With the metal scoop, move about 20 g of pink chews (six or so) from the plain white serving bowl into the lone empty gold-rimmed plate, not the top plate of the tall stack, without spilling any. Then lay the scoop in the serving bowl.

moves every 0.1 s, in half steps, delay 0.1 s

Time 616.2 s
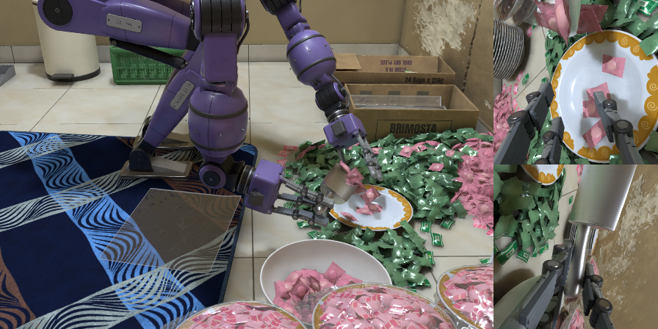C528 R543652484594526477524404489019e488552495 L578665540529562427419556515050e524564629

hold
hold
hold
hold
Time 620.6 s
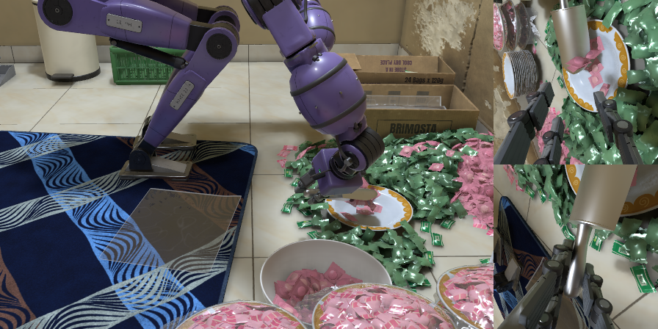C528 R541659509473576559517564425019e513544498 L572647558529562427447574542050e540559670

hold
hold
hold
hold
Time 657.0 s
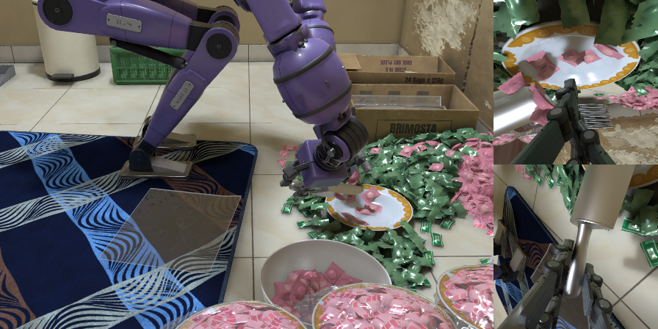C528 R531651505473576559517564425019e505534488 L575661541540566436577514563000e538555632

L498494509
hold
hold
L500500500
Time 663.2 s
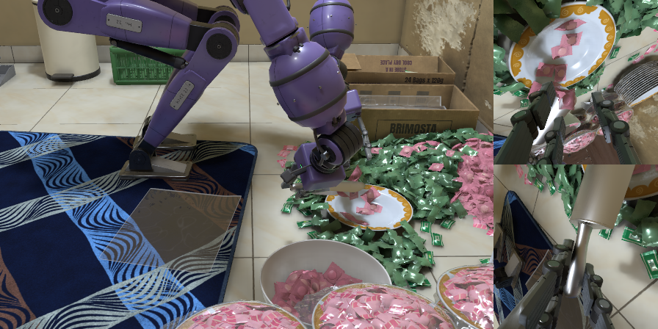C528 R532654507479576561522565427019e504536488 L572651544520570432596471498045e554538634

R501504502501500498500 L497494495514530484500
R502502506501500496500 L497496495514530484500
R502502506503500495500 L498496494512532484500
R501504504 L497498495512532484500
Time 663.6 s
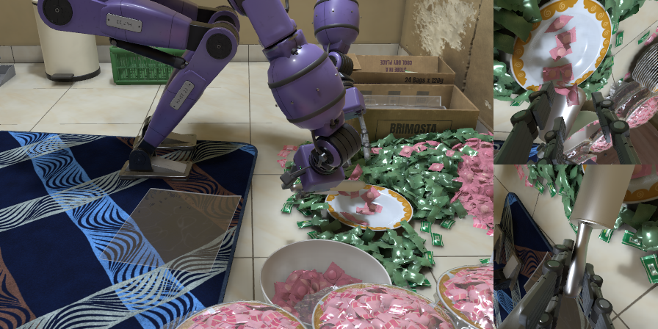C528 R533654508480576562524565428019e503536488 L571649543514575435588460473045e555533629

R503504503501500498500 L497498495514530482500
R503502505501500496500 L494498493514530482500
R501502504503500495500 L498496494514528484500
R501502502 L499498496512522489500
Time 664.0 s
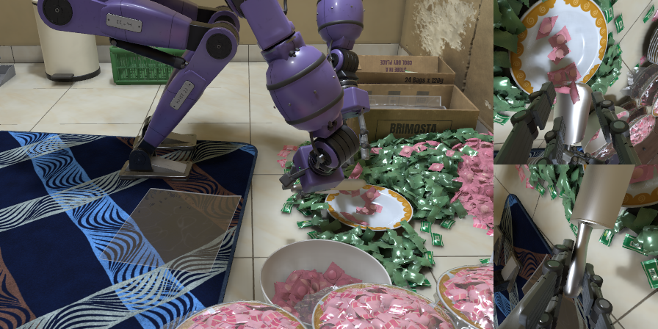C528 R533655509482576563525565429019e503537488 L570649541509580440573454449045e555529623

R501502502501500498500 L499498496507514494500
L498500499503508497500
hold
hold
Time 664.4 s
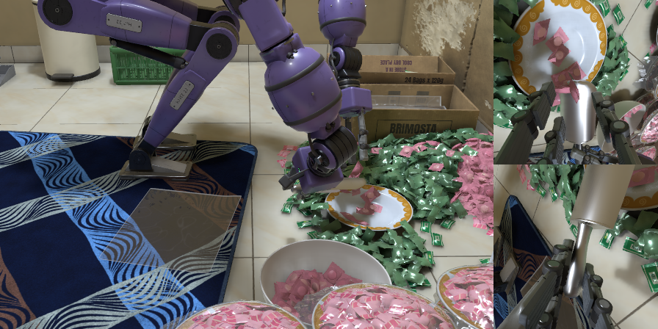C528 R533656509483575564526566429019e502538489 L570649541507583444563453438045e554527620

hold
L499502498
L501506496
L500510494
L500514492
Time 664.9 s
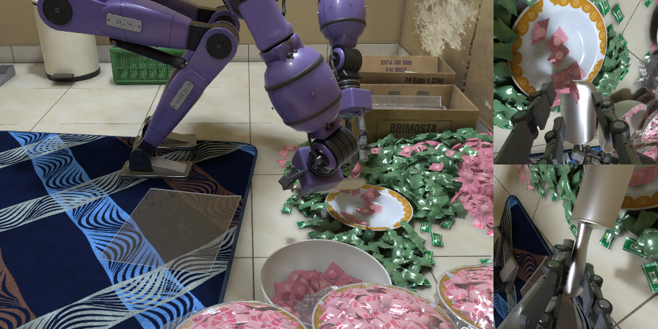C528 R533656509483575564526566429019e502538489 L570649540507583444563453438045e554528620

L501516487
L501518487
L501518487
L501520487
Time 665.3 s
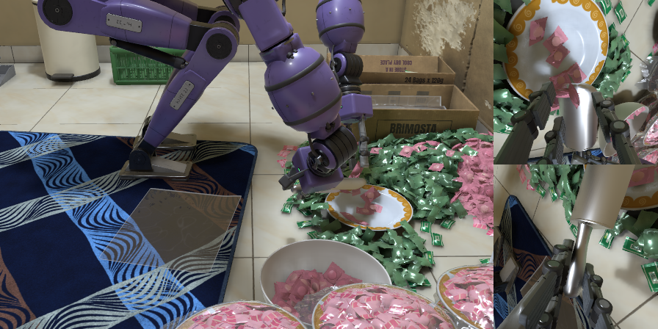C528 R533656509483575564526566429019e502538489 L570653538507583445563453438045e550535621

L501518487
L501516489500500500497
L502510493
L501508498
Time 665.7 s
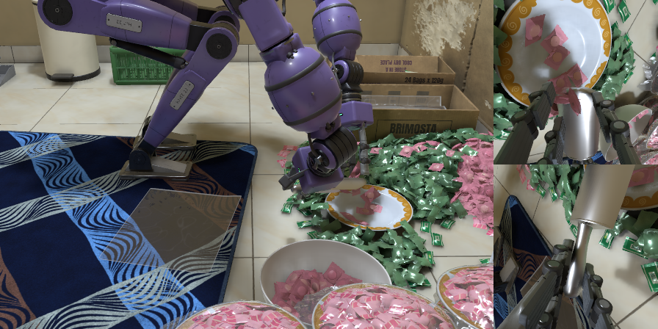C528 R533656509483575564526566429019e502538489 L571656535507583445563453438045e545543622

hold
hold
hold
L500500500500498500460
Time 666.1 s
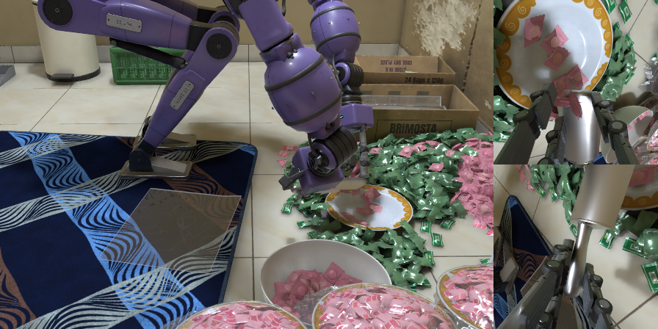C528 R533656509483575564526566429019e502538489 L571657535507583445563453438042e543544622

L500500500500500500460
L500500500500500500466
hold
hold
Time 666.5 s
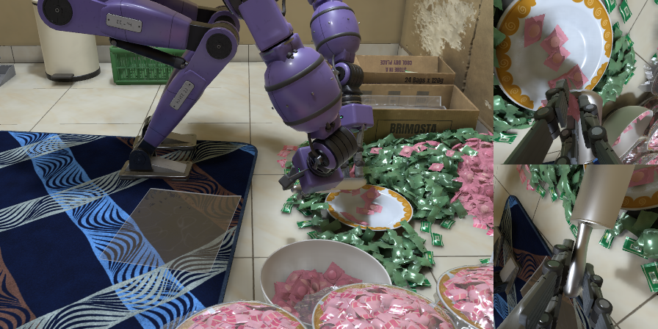C528 R533656509483575564526566429019e502538489 L571657535507583445563453438001e543544621

hold
hold
hold
hold
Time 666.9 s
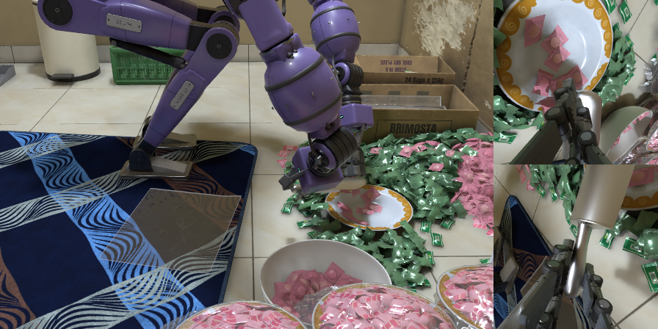C528 R533656509483575564526566429019e502538489 L571657535507583445563453438000e543544621

hold
hold
hold
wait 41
L500498500
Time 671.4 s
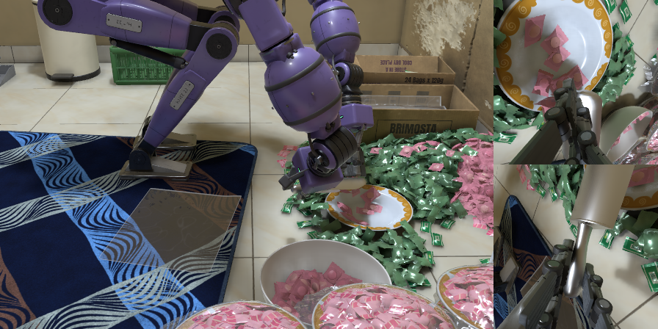C528 R533656509483575564526566429019e502538489 L571657535507583445563453438000e543544621

L501496502
L503494505
L504492507
L504490509
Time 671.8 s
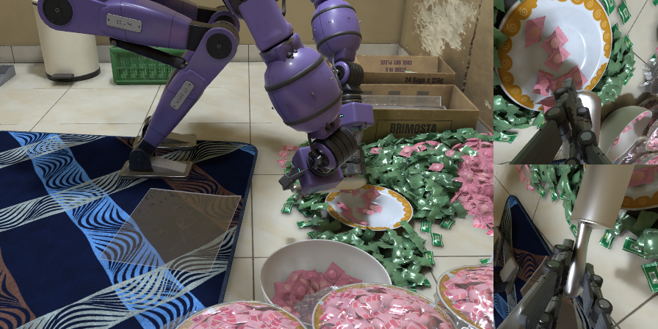C528 R533656509483575564526566429019e502538489 L571656536507583445563453438000e544543622

L503488512
L503488512
L505488511
L503488512
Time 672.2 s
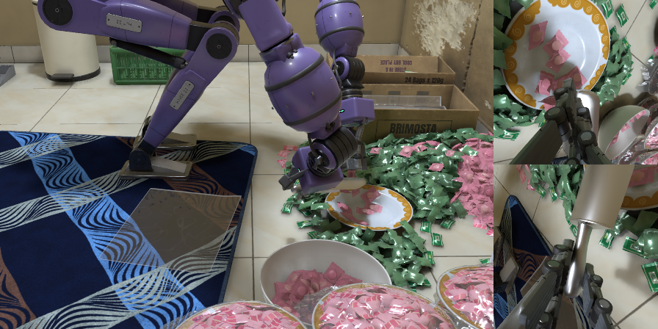C528 R533656509483575564526566429019e502538489 L572654538507583445563453438000e548539623

L503488512
L503490512
L503492510
L502494506
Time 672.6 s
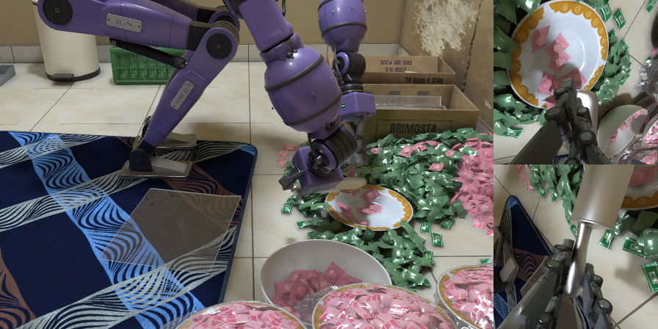C528 R533656509483575564526566429019e502538489 L573652541507583445563453438000e552534624

L503494503
hold
hold
hold
hold
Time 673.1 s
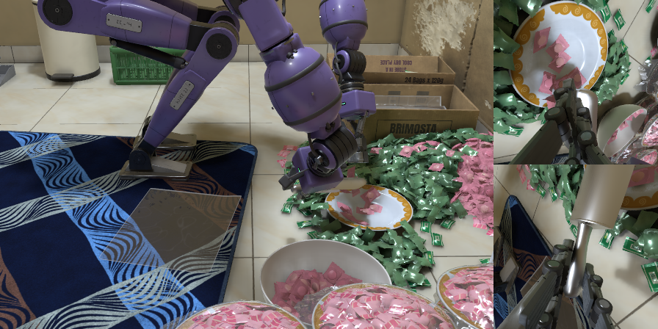C528 R533656509483575564526566429019e502538489 L573651541507583445563453438000e553532624

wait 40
R499496498495500497500 L496482518
R499492496488498493500 L493462537
R497486495482498488500 L492448550
R497484495478498485500 L487448553
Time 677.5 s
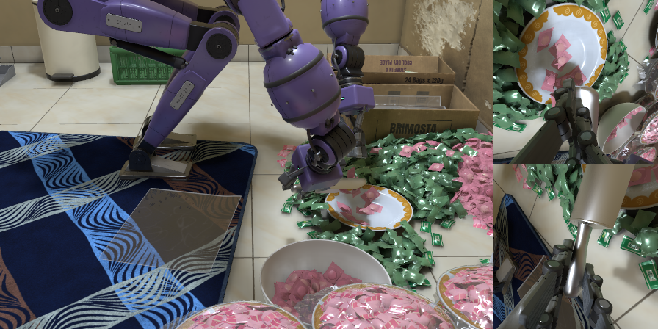C528 R533655509485578560528562427019e501534486 L572647545507583444563453438000e557524623

R496482493475498484500 L486450557502502499500e533426514
R496480493475496484500 L481456561504502501500e531438531
R497478495474496486500 L473466563507504502500e528454534
R497480495474498486500 L467476562509504502500e521460532
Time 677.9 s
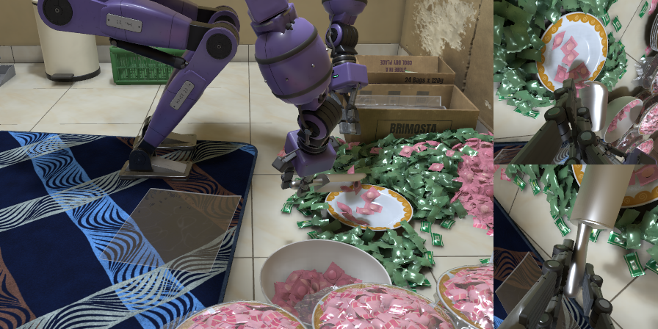C528 R532652508493589544536543417019e499520480 L569636557507584445563454438000e564507625

R497482495476498486500 L464484561511504501500e516470529
R497482495478498485500 L467486556511504501500e513474528
R497484497481498490500 L471492547509504502500e512480522
R497488497486498493500 L478496535506504500500e508488516
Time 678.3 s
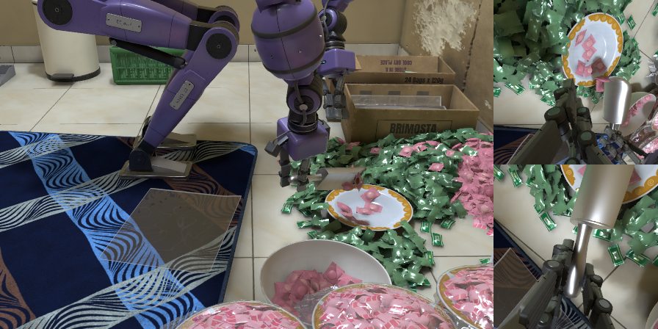C528 R531648506503597526540522411019e504508478 L562632571505587451561459433000e568500631

R496490501490500494500 L482496527504502501500e505490513
R492492502493500496500 L484496525504502501500e503494512
R495494497490500494500e478498493 L484498525506502500500e503496512
R496490493483500490500 L477498537509504502500e506492517
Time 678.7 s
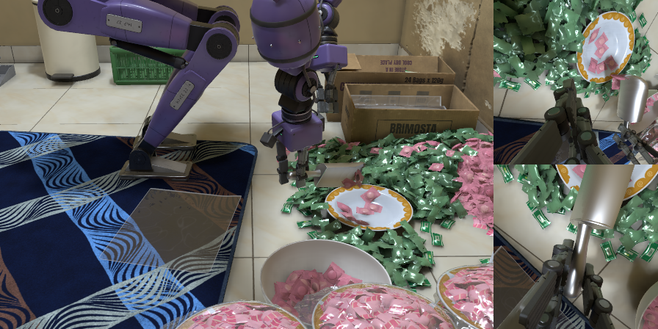C528 R530645506507598517542513410019e506505477 L557631578504589455560462430000e569498634

R493484487476500488500 L467496554511504501500e508490523
R491480482471502485500 L458496563513506501500e508494529
R489478480471504485500 L457496565515506500500e508494529
R486480479472504487500 L457496565515506500500e506500530
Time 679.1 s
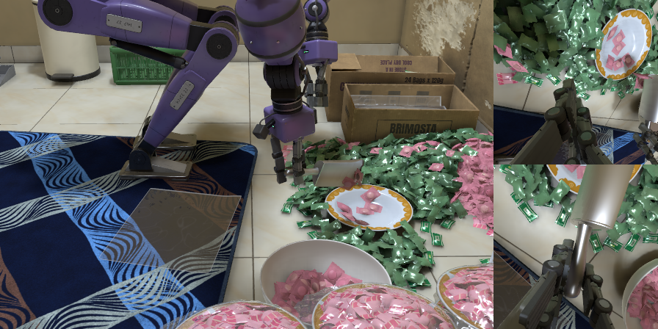C528 R528642504515599501542495409019e497505475 L550630588502592462558468425000e571496639

R483482475472504487500 L457496565513504501500e506500531
R479482475470504489500 L457496565513504501500e504504530
R476482471470506489500 L457498565515506500500e504506530
R474482465471506491500 L458496563515506500500e504506532
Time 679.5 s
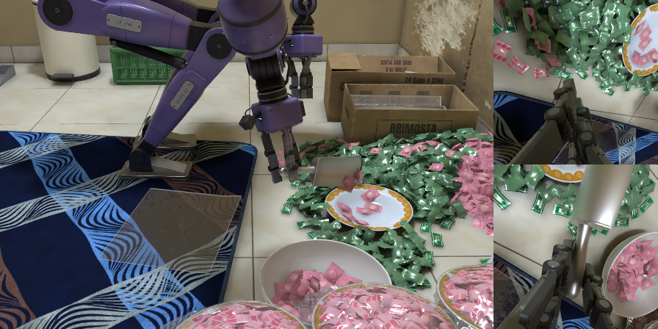C528 R525638499523595479537471412019e492506474 L541629602501596471555475420000e572496646

R472482464471508491500 L458496563515506500500e503510534
R469482461469508494500 L463496557513506501500e501512535
R469482459469508494500 L469498547510504499500e501512527
R468484455469510494500 L481500530e499510511
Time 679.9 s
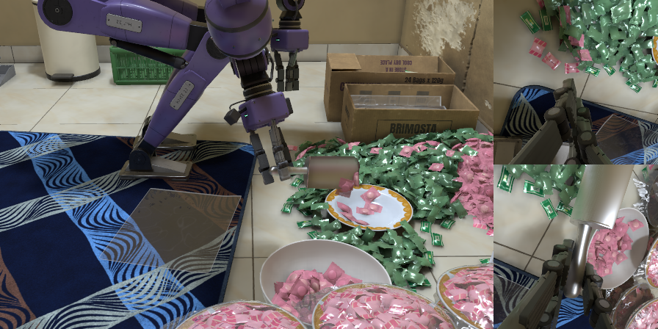C528 R519634491527586457529450419019e488509474 L532628616500598481551484416000e572498655

R468484455470512495500 L491500513e499504504
R468486455470512497500 Le500498500
R468488457470510497500
R470490456470510497500
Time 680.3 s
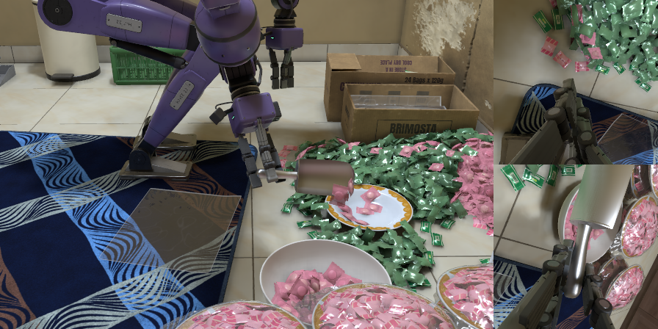C528 R512630481526573437521432430019e485515475 L529628620500599483551485415000e572500657

R472494458471510499500e492536510
R475498459473510501500
R477502459474510503500
R477508459476510502500
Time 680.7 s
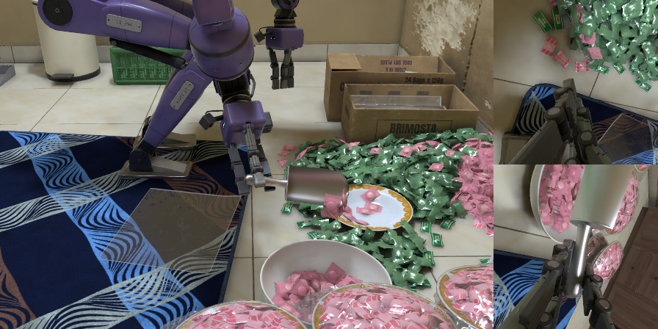C528 R506629471521557421516418445019e482522477 L529628620500599483551486415000e572499656

R479518460478510504500
R481528459481510505500
R486536460483508505500
R486542462485506506500
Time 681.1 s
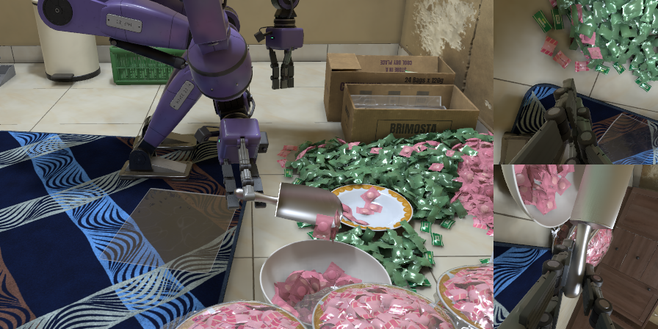C528 R501633462513543411515410459019e480531481 L529628620500599483551486415000e572499656

R488546464487506505500
R491544467489506505500
R490538471491506504500
R493524481495504503500
